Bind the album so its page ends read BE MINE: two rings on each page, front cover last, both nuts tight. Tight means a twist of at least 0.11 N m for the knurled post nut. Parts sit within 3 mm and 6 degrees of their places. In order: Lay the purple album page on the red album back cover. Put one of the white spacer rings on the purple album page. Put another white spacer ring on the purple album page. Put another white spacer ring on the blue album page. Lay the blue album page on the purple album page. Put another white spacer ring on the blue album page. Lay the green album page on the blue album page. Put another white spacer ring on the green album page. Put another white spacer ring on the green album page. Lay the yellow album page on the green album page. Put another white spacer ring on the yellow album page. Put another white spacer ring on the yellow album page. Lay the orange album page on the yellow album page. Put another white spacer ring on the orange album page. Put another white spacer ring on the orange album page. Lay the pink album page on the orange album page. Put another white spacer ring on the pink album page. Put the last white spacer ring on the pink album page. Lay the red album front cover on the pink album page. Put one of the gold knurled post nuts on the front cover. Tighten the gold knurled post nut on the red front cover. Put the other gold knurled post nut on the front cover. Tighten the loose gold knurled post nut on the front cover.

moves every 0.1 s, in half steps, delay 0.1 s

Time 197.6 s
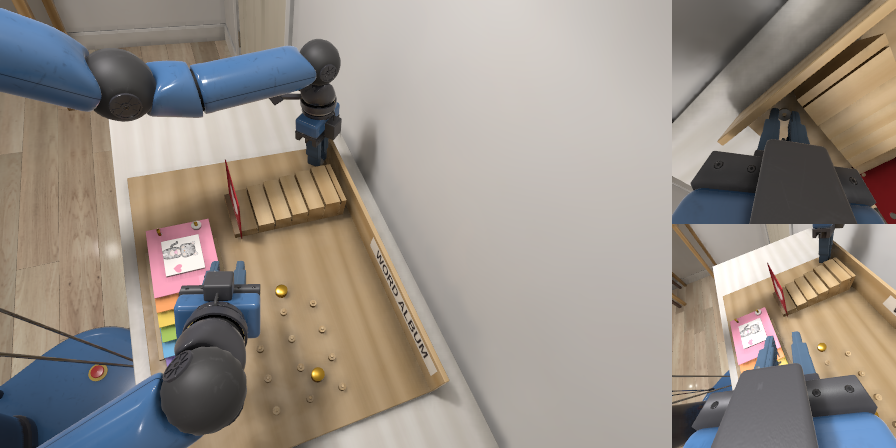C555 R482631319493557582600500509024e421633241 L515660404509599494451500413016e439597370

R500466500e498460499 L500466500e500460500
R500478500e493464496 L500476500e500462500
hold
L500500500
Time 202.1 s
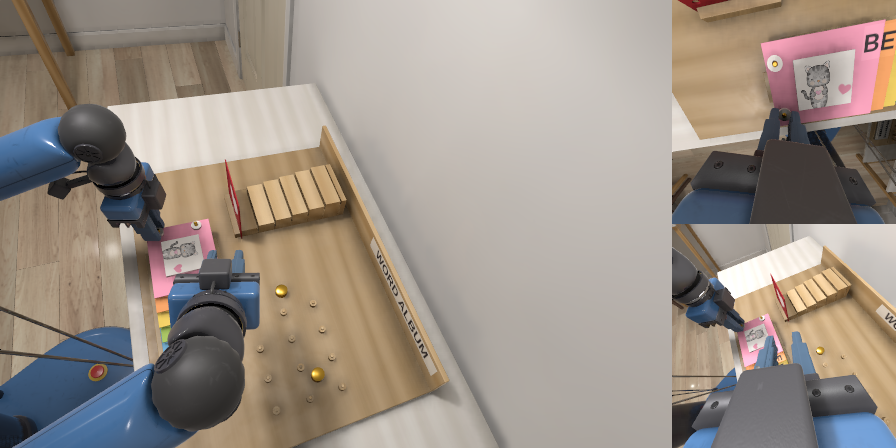C555 R482626319493557582600500509024e421626240 L444659348511599500500500400016e363626335

hold
hold
R501516523508494502500 L500498500500500500510
R501534549516488503500 L500498500500500500508
R501546568520484504500
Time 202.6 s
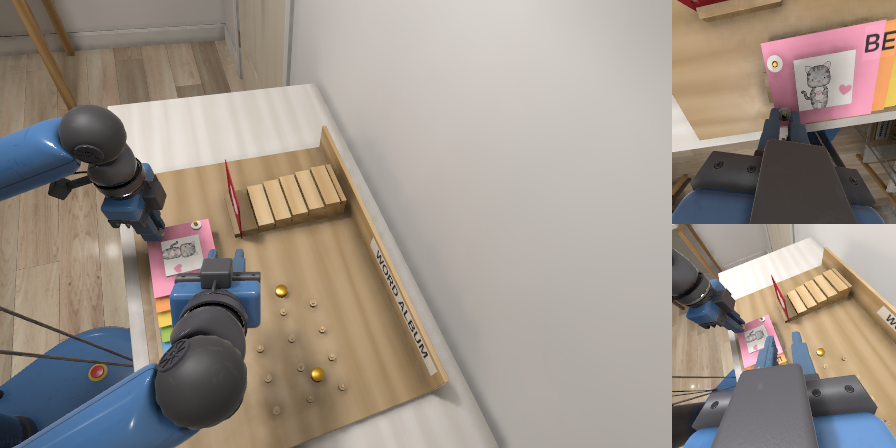C555 R482629323489554584599501512024e422626241 L444659348511599500500500400016e363626335

R502552578523480505500
R503556581525480506500
R502556578526482504500 L500496500
R502546566522484503500 L500476500
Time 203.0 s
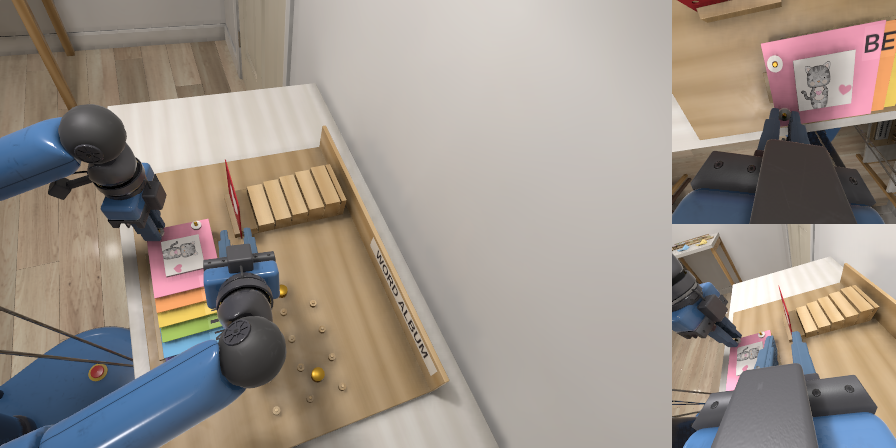C555 R482640340475537589596501527024e430624247 L444659348511599500500500400016e363626335

R501534549516488503500 L500456506501500498500
R500518525508494502500 L503456535501500485500
L509466564500500473500
R500498500500500500500 L510474581498500466500
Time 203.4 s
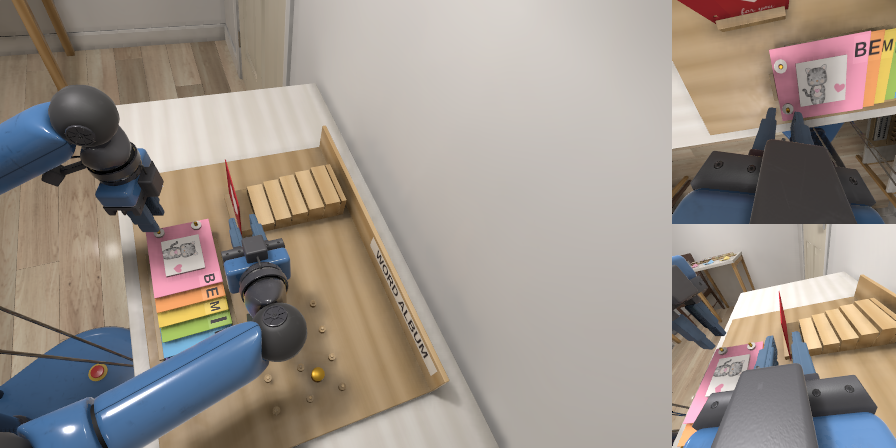C555 R483647349467528590594500534024e436622252 L445651353519598500500500400024e363626333

L510478585500500462500
R500500500 L512480588502498461500
L513482584502498463500
L509484568501500471500
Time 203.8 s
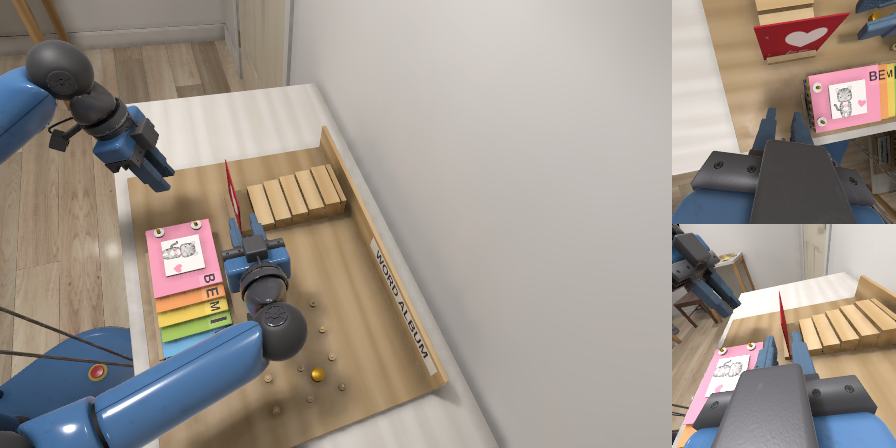C555 R483646349467528590594500534024e436622252 L447646372545589500500499400024e363626327

L507486551503500478500
L503492528502500488500
hold
L500500500
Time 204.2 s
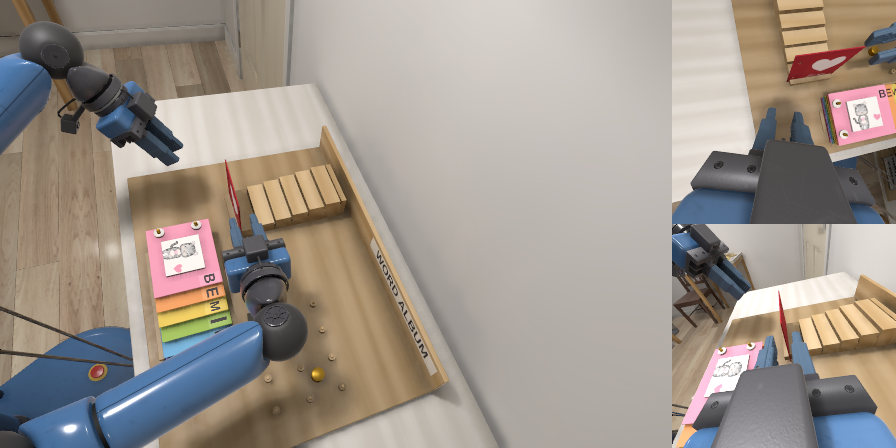C555 R483647349467528590594500534024e436622252 L448644381557582500500500400024e365626327

hold
hold
hold
hold
R491506522
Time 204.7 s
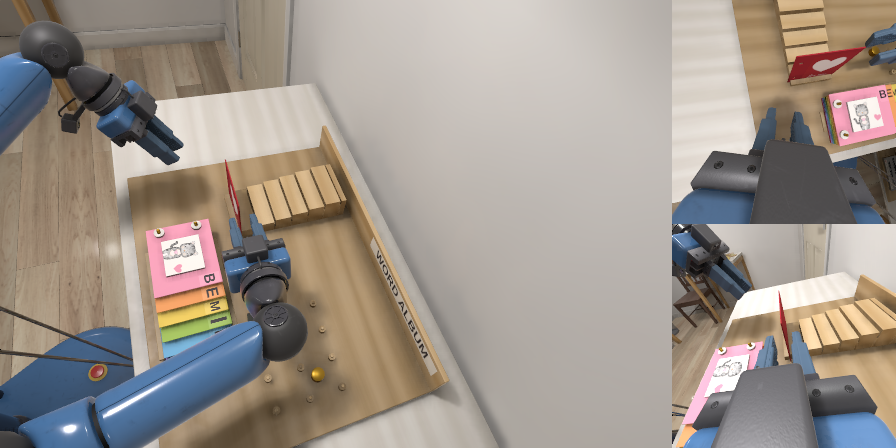C555 R483647349467528590594500534024e436622252 L448644381557582500500500400024e365626327

R483514545
R482514549
R486510537
R492506518
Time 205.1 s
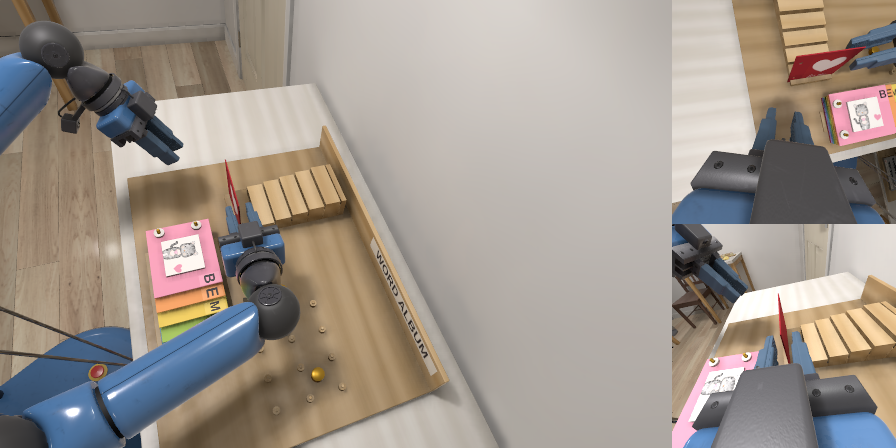C555 R479649358467528590594500534024e437621256 L448644381557582500500500400024e365626327

hold
R500498500
R500498500500500500476
hold
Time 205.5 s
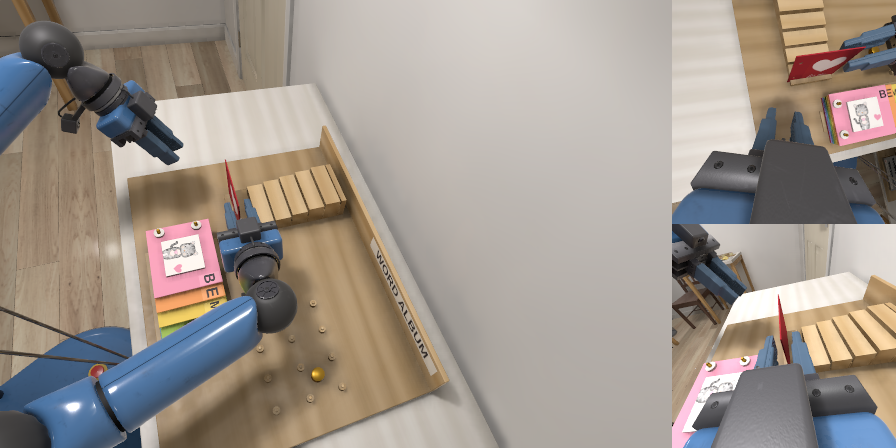C555 R479650359467527590594500534024e437621256 L448644381557582500500500400024e365626327

R500500500
hold
hold
hold
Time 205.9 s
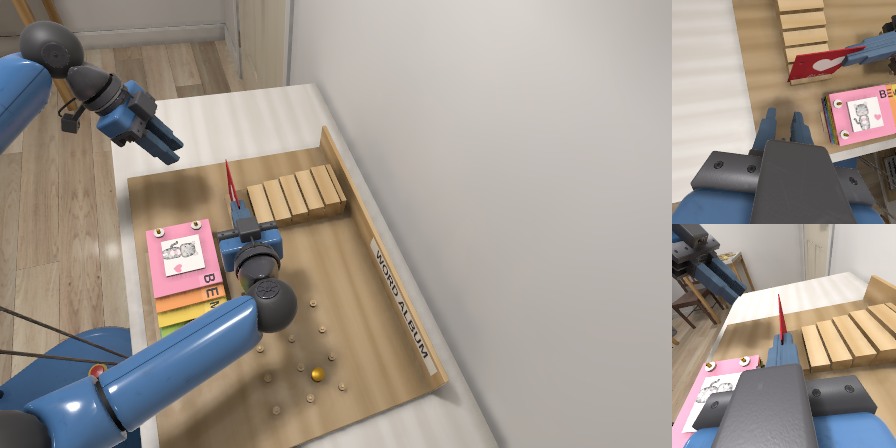C555 R479650359467528590594500534001e437621256 L448644381557582500500500400024e365626327

hold
hold
hold
R500498500 L500498500
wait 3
R499470496499500504500
R498446493494502513500
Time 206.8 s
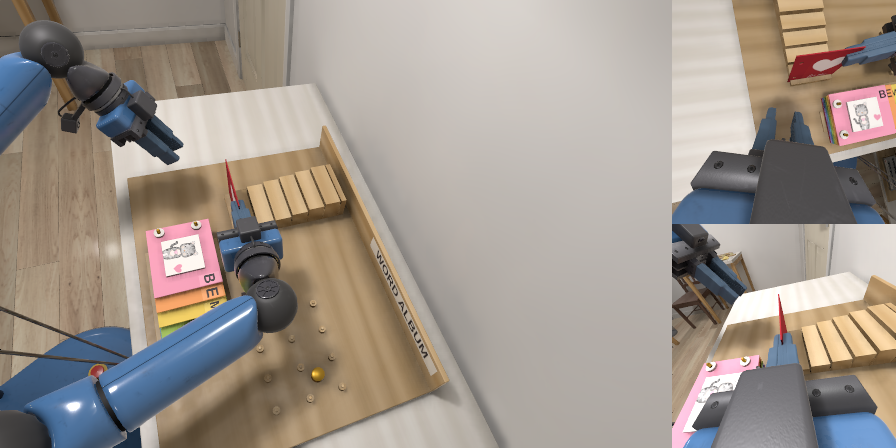C555 R479649359467528590594501534001e437621256 L448644381557582500500500400024e365626327

R497452484487504527500
R495468477481504540500
R493482475478504548500
R495490475476506549500
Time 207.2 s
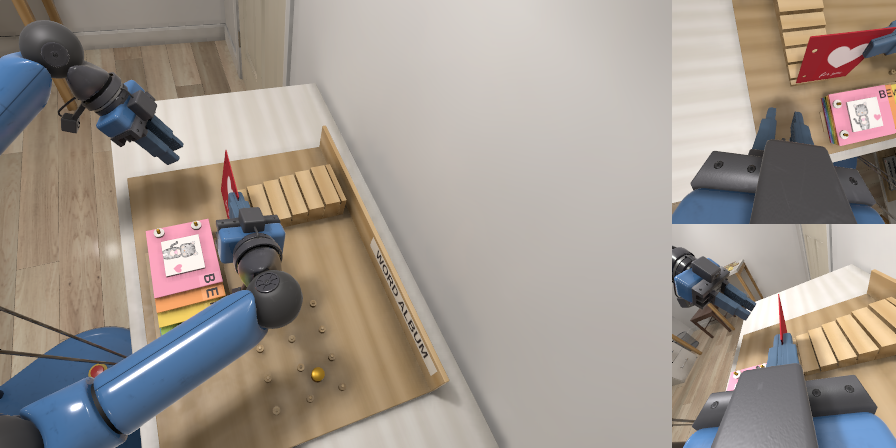C555 R478639355462530588592527530001e437621255 L448644381557582500500500400024e365626327

R496492473476506549500
R495492475478506550500
R493492475478506550500
R492492472476504549500
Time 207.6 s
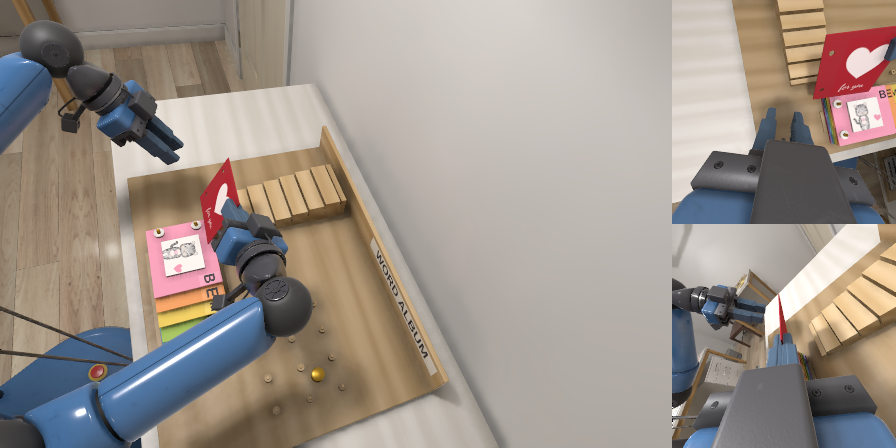C555 R477638349455530584575564518001e438621254 L448644381557582500500500400024e365626327

R492496474476504547500
R490500474476506547500
R486504472476506549500
R480510470478504550500
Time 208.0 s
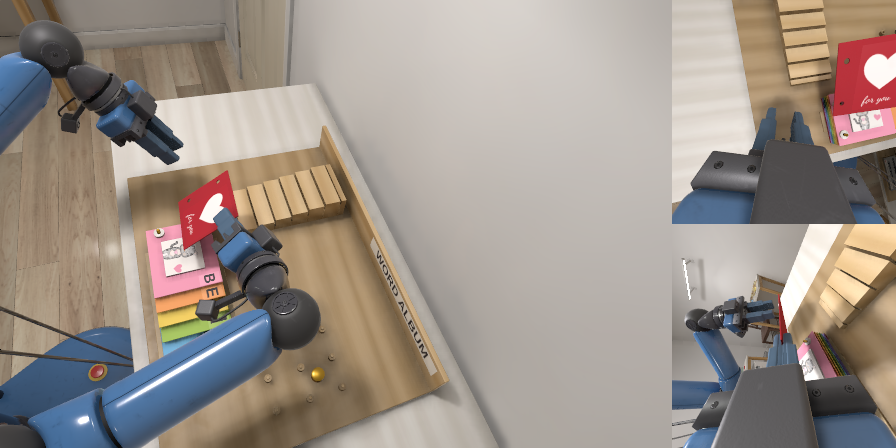C555 R475637343448527581547588501001e438621252 L448644381557582500500500400024e365626327

R466526468478504550500
R458540467477506545500
R466548476483504532500
R479548487492502518500
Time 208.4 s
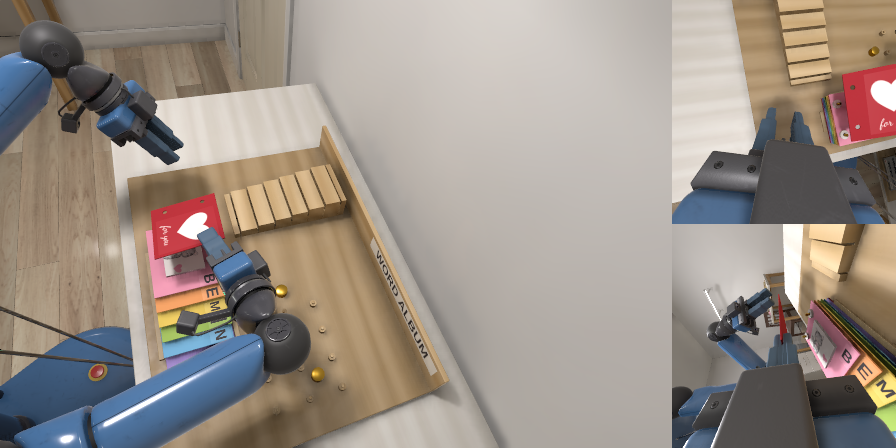C555 R468644336443521579513598483001e433624249 L448644381557582500500500400024e365626327

R489530494
R498510499499500502500
R500500500
hold
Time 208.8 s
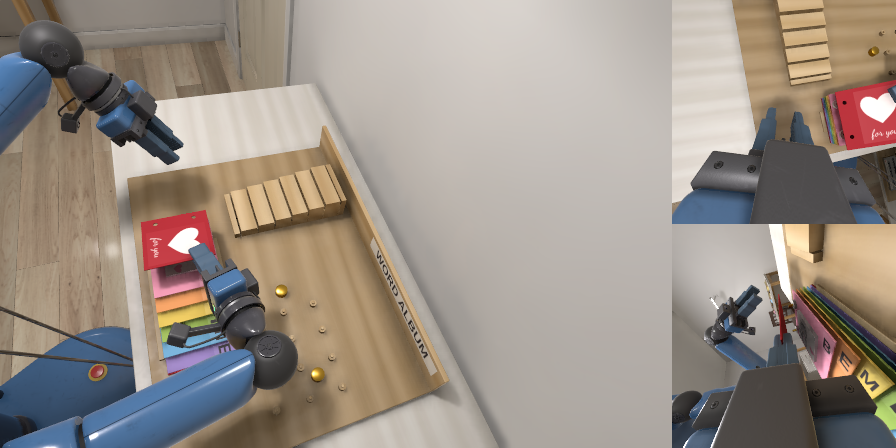C555 R466650335442519579507598481001e432624248 L448644381557582500500500400024e365626327

hold
hold
hold
R503506499
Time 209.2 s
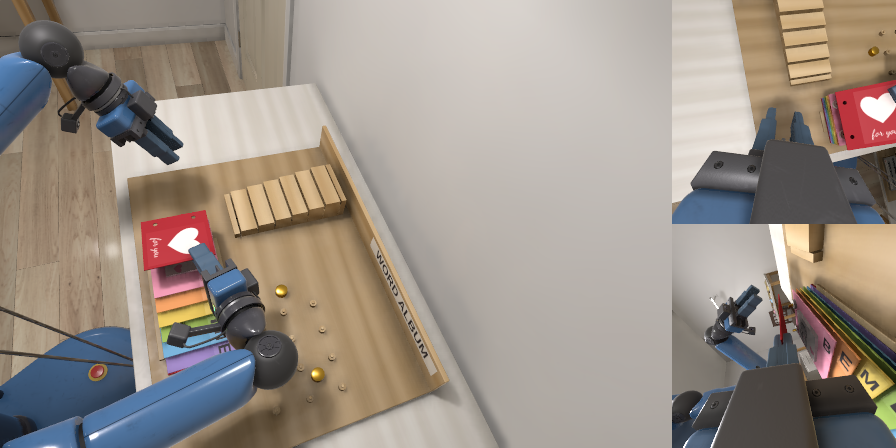C555 R466649335442520579507598481001e432624248 L448644381557582500500500400024e365626327

R503510497
R503510499
R500510500498498499500
R498510499
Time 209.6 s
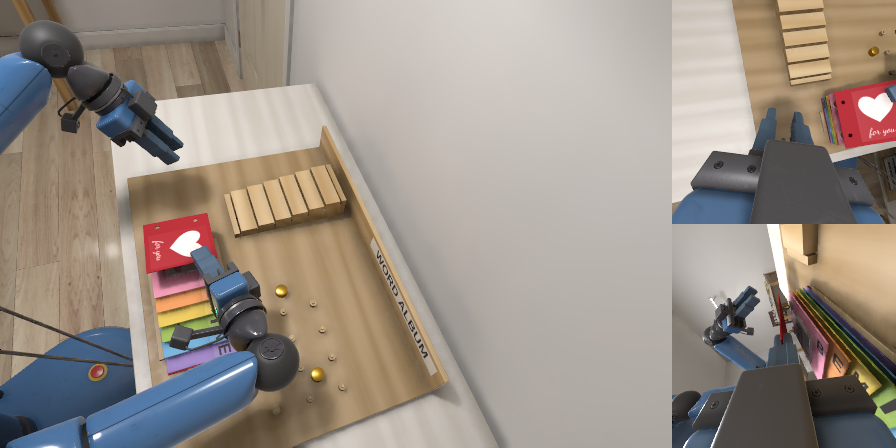C555 R466652335442520579507598480001e433623249 L448644381557582500500500400024e365626327

R500510500500500500500
R500510500
R500510500
hold
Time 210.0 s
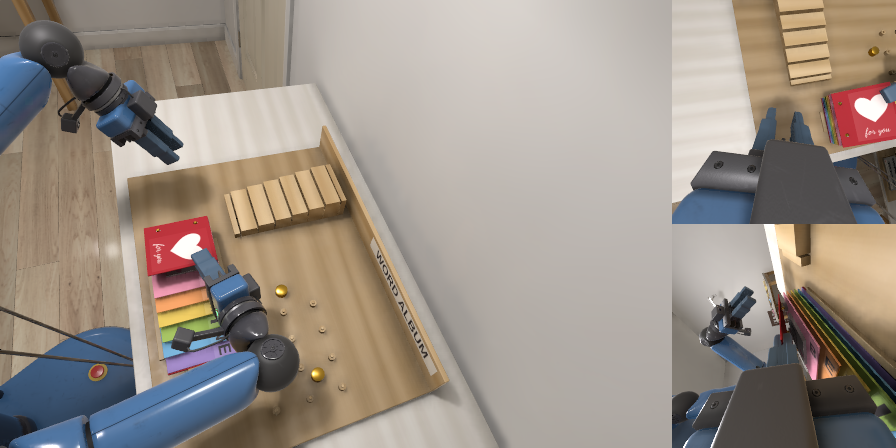C555 R466654335441520579507598481001e434623249 L448644381557582500500500400024e365626327

hold
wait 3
R501500498500500500521
hold
hold
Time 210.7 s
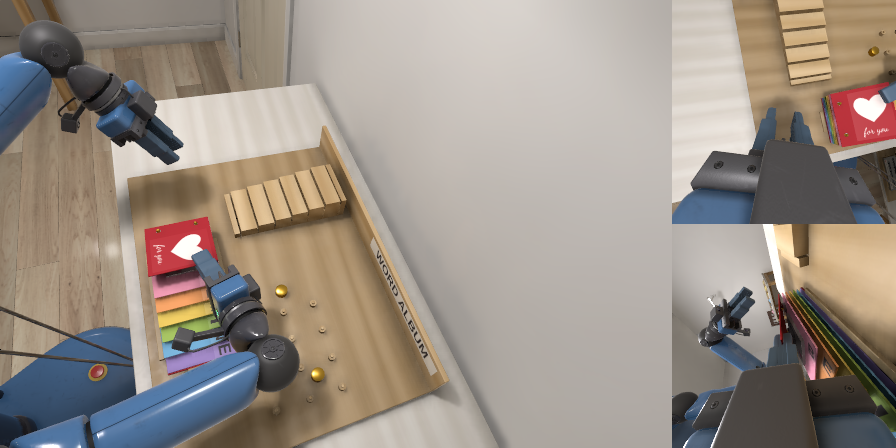C555 R466654335442520579507598480003e434623249 L448644381557582500500500400024e365626327

hold
hold
hold
hold
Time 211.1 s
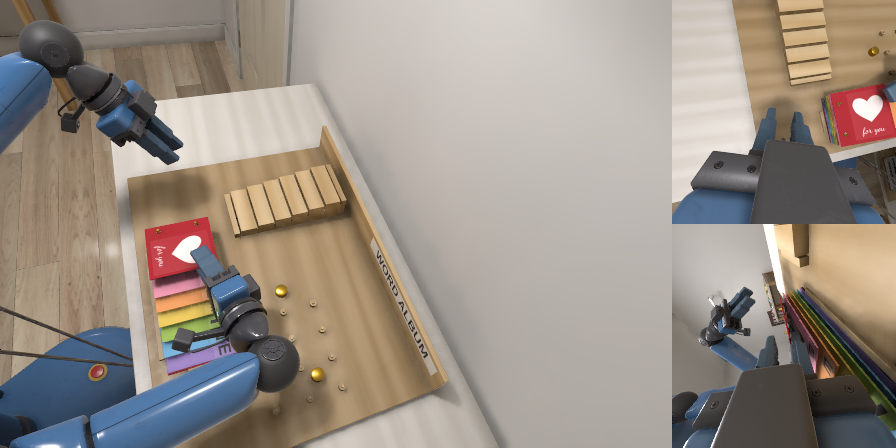C555 R466654335442520579507598481021e434623249 L448644381557582500500500400024e365626327

hold
R506502483 L489490528
R510498468 L478480556
R515486461 L477478564
R517474459499496496500 L480480556
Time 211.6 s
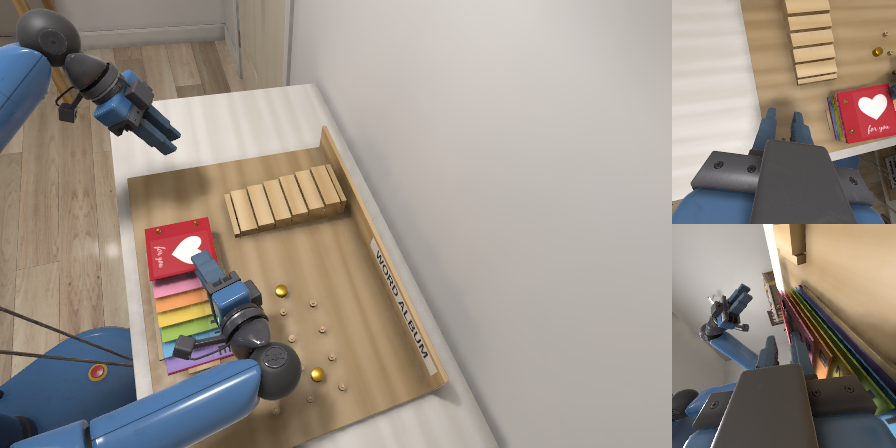C555 R468654330442520579507598480022e433624247 L445641389557582500500500400024e370627332

R531482457499480479500 L487488534
R544496455496464459508
R550506457496458448500
R551514458497462444500
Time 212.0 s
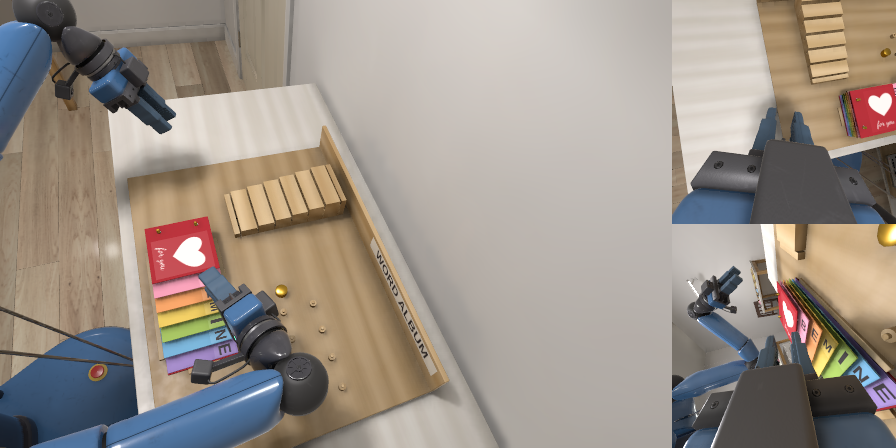C555 R475651320434535567532593482022e443620250 L443639395557582500500500400024e372627334

R553518458501468439500
R555518459504472436500
R557516460503470434500
R557516460499466432500
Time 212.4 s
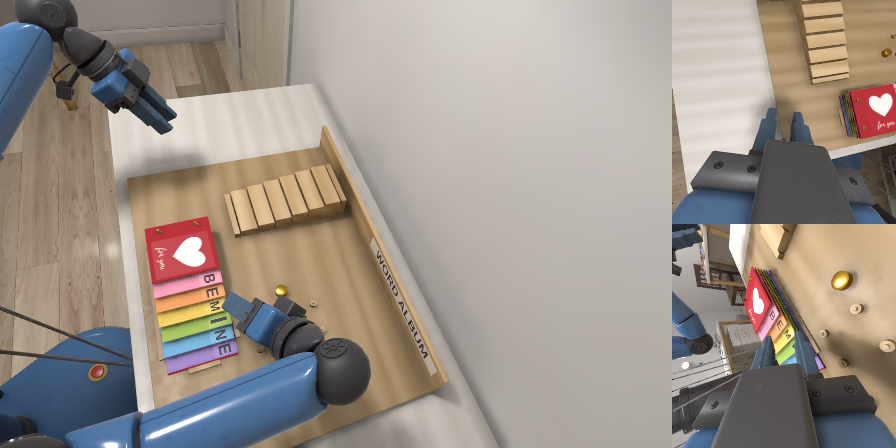C555 R488655311443564552573568496030e447618250 L443639395557582500500500400024e372627334

R559516460491458436500
R561516461484450440500
R563514461475444446500
R563514461471442453500
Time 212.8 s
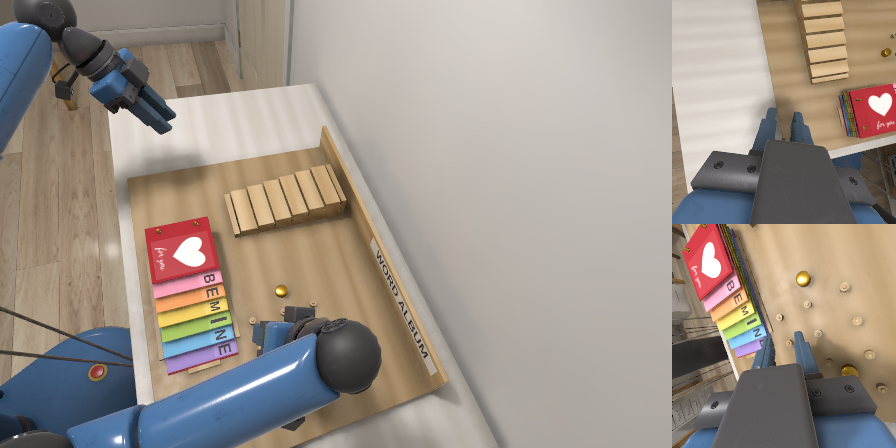C555 R501658302466589530593528523030e449617253 L443639395557582500500500400024e372627334

R563512461473444460500
R562510463478448464500
R554508471486458466500
R540506479493470470500
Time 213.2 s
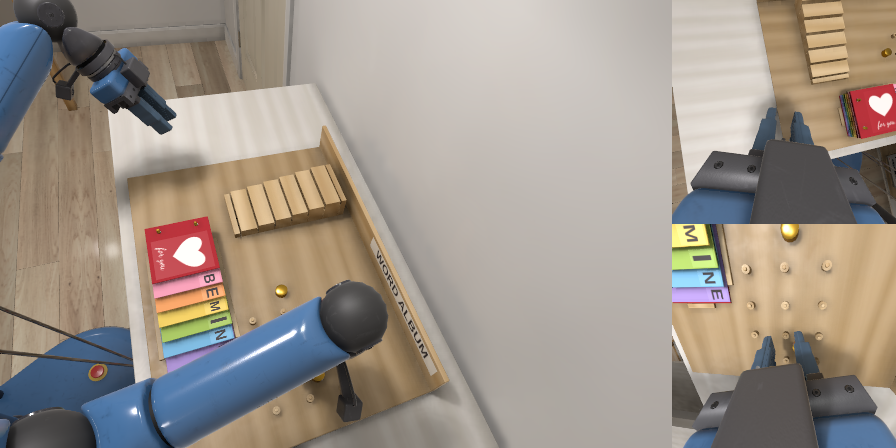C555 R515661293489599503582507556030e451615256 L443639395557582500500500400024e372627334

R520504490497484482500
hold
hold
hold
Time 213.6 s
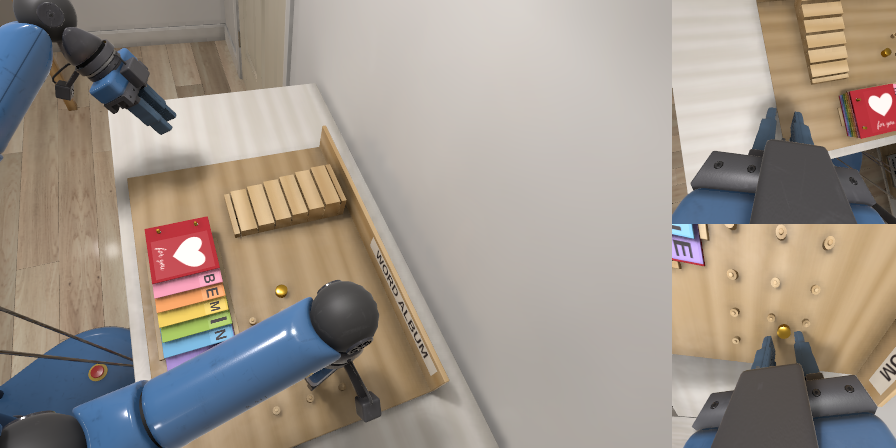C555 R519661291500600500576500565030e449616255 L443639395557582500500500400024e372627334

R500500500
hold
hold
hold
R500514500
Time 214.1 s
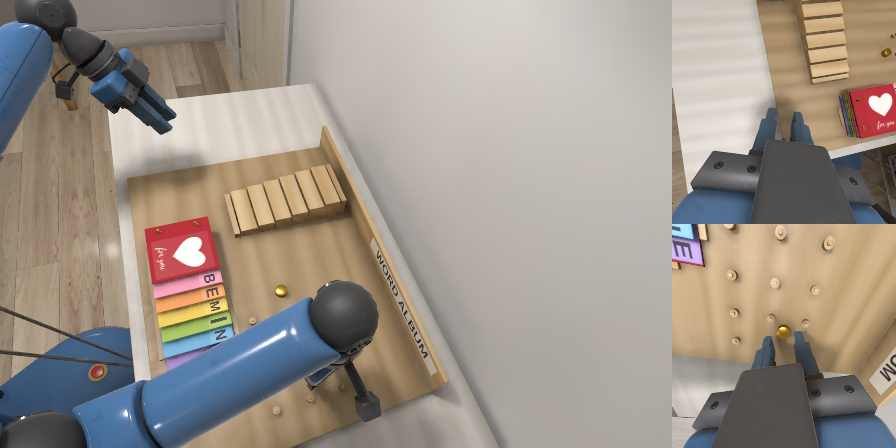C555 R519661291500600500576500564030e449616255 L443639395557582500500500400024e372627334

R500530500
R498534499
R498530499
R498520499
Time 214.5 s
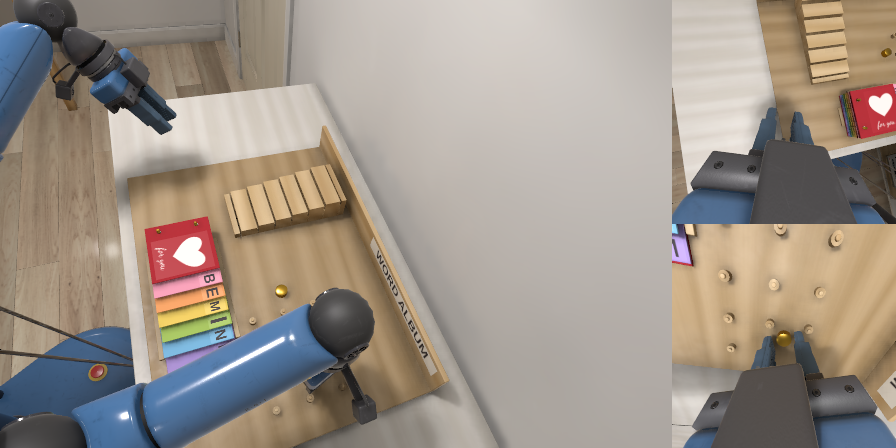C555 R519668291500600500576500564030e448617255 L443639395557582500500500400024e372627334

R498512499
R500506500
hold
hold
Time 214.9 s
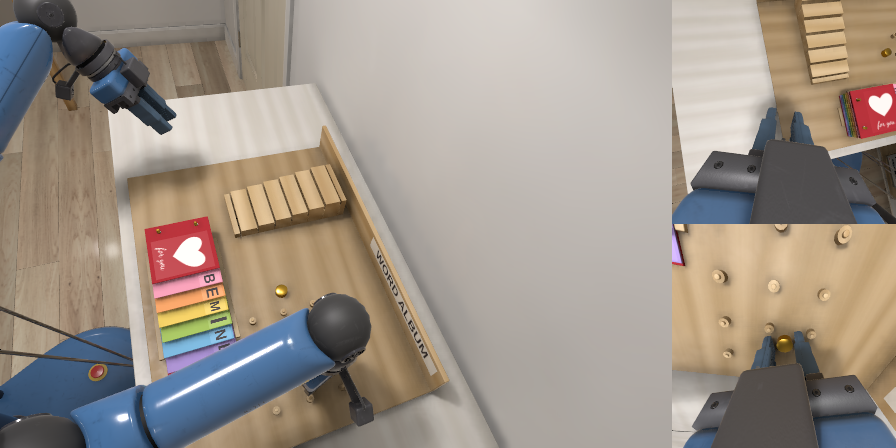C555 R519670291500600500576500564030e448617255 L443639395557582500500500400024e372627334

R500498500500500500470
hold
hold
hold
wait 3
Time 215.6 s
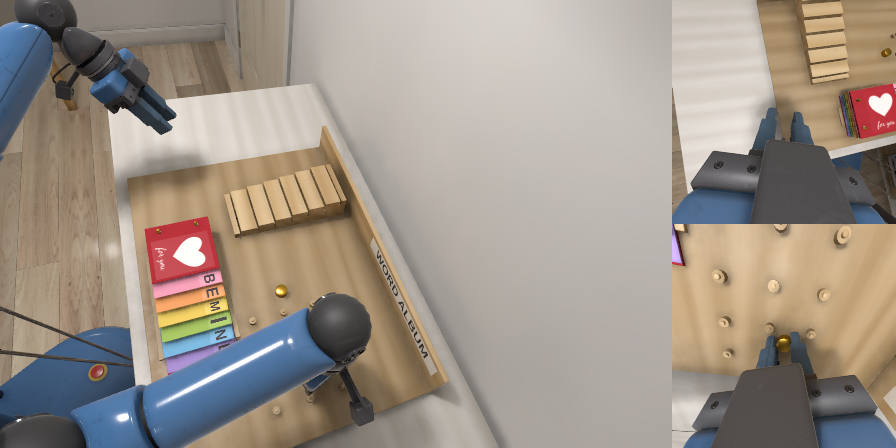C555 R519670291500600500576500564020e448617255 L443639395557582500500500400024e372627334

hold
R494476506501494498500
R482456517501484498500
R458462539500466500500
R439476560499448502500
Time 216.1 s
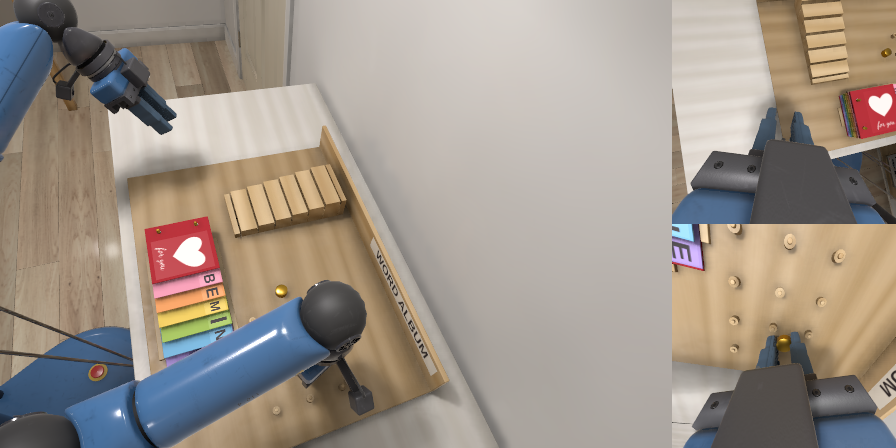C555 R514663296501600500567499575020e446618256 L443639395557582500500500400024e372627334

R431482570499440502500
R430484572500438500500
R429486571500438500500
R429484570500438500500
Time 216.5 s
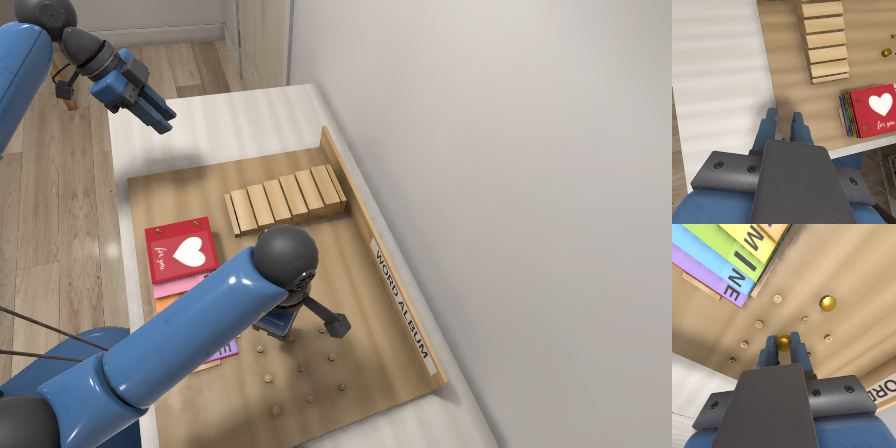C555 R499660312501600500525500597020e440619261 L443639395557582500500500400024e372627334

R431482570502440501500
R431484570501440503500
R431482570499438502500
R429482570500438500500
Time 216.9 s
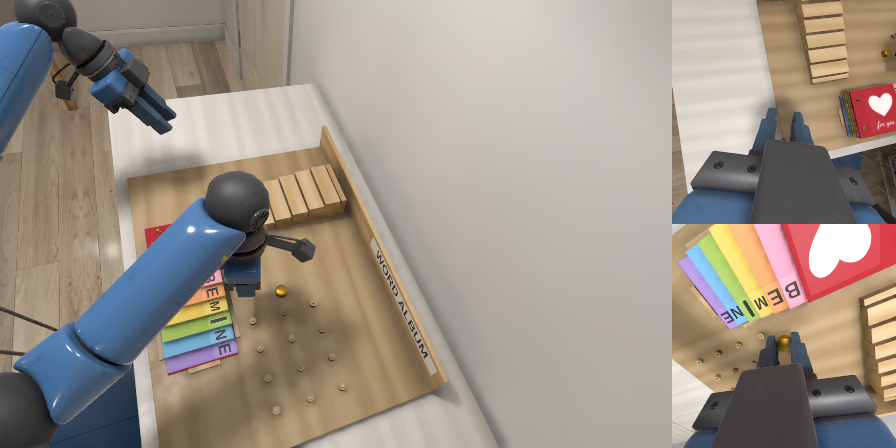C555 R483656328500600500477500597020e435618267 L443639395557582500500500400024e372627334

R429484570502440501500
R431484570502440501500
R431484570500440500500
R434486567500442500500
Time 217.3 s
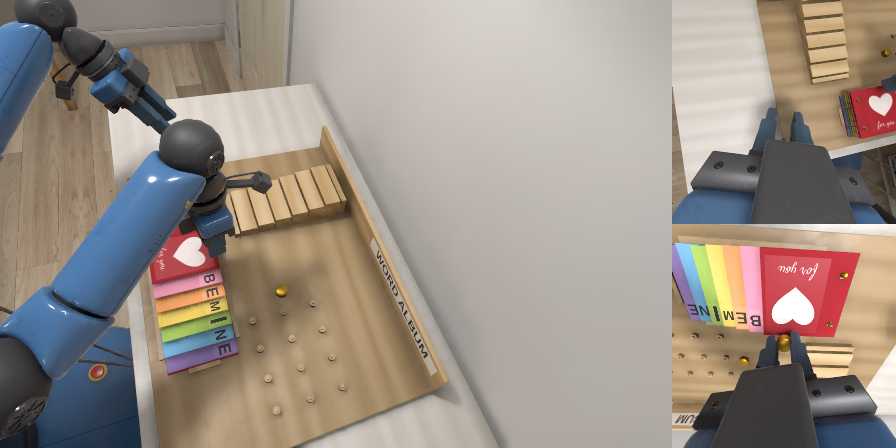C555 R467653343501600500435500576020e431616275 L443639395557582500500500400024e372627334

R450500551500456500500
R466512533502472501500
R485512514502486501500
R497504503
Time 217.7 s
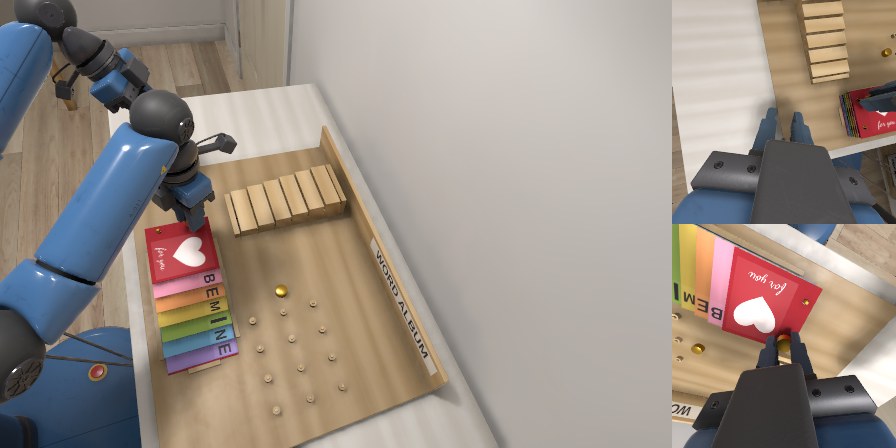C555 R459654352501600500418500558020e429614279 L443639395557582500500500400024e372627334

hold
hold
hold
hold
hold
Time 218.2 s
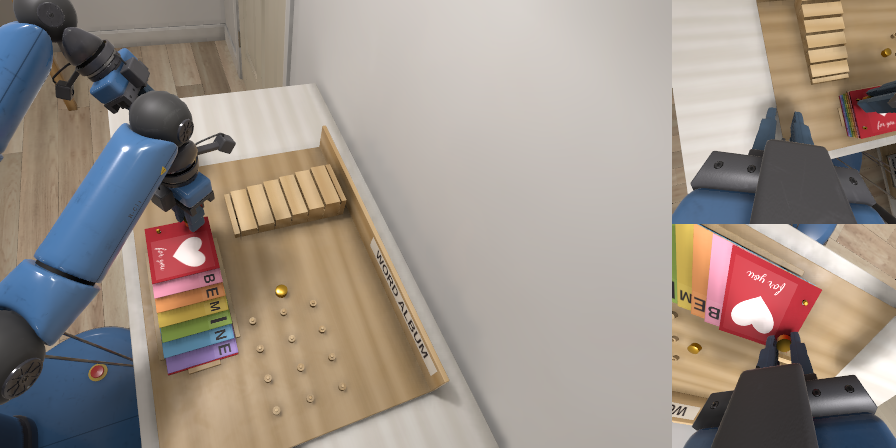C555 R459654352500600501418500558020e429614279 L443639395557582500500500400024e372627334

R504504506
R509510511
R508510509
R503506505
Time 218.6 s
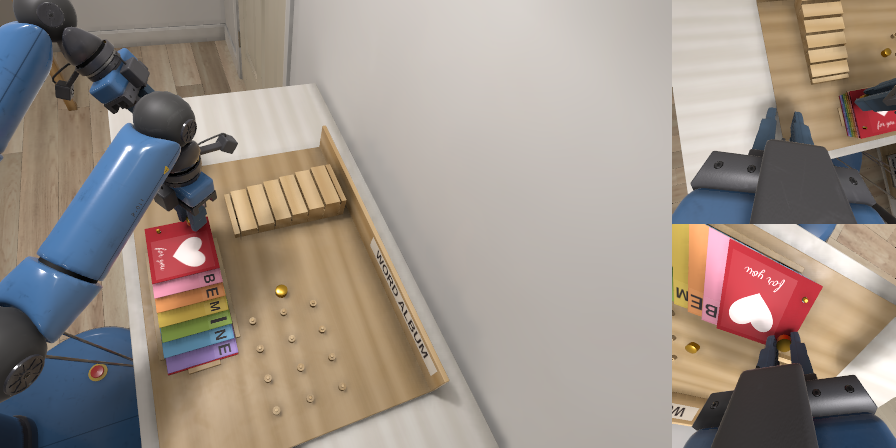C555 R461655353500600500419500558020e430613281 L443639395557582500500500400024e372627334

hold
R498502499
R499504497
R498506499
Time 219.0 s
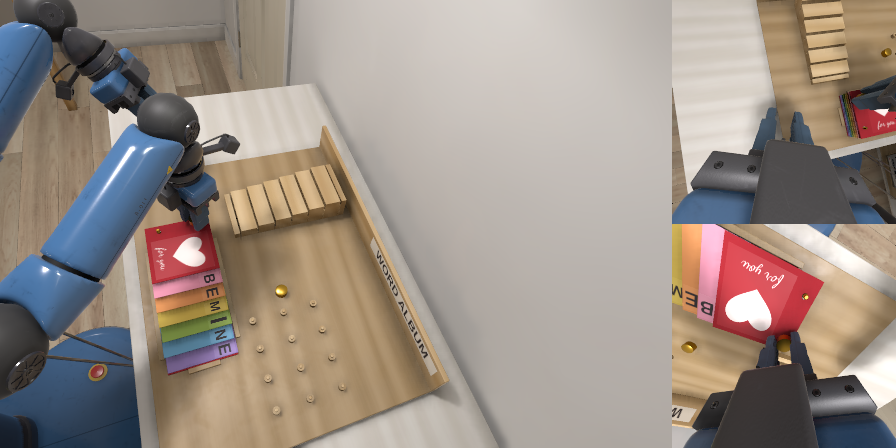C555 R461656353500600501419500558020e430613281 L443639395557582500500500400024e372627334

R500504500
R500504500
hold
hold
hold
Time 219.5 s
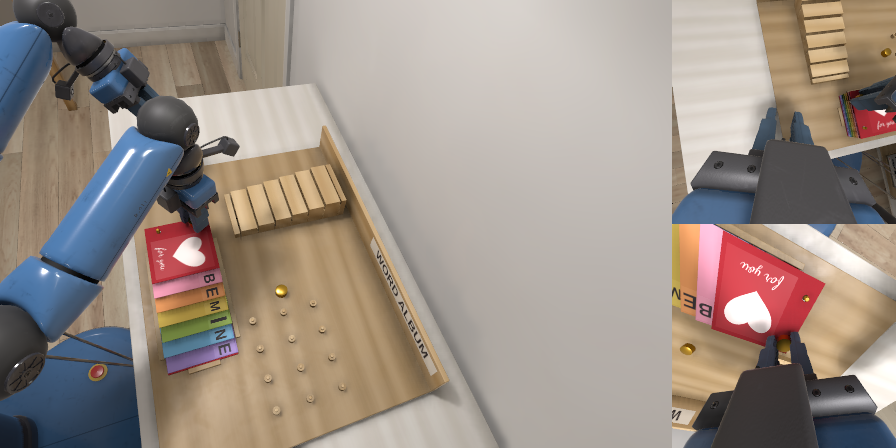C555 R460657353501600501419500558020e430613280 L443639395557582500500500400024e372627334

R500502500499546502500
R500502500499592502500
R500502500500608500500
R500502500500610500500
